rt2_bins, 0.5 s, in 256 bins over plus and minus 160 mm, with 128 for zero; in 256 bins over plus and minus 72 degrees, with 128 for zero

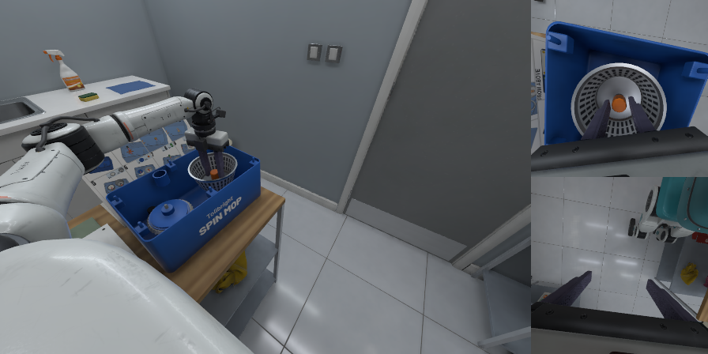R 301 -301 321, 0 0 -100, 0 100 0, 128. L 485 507 125, 0 0 -100, 26 -96 0, 43. Base. Head 34 40. Camera 140 48 568, 63 43 -65, 56 -83 0

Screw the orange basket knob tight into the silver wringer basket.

0 128 128 128 128 128 128 0 128 128 128 128 128 232 170 128 128 128 128 128
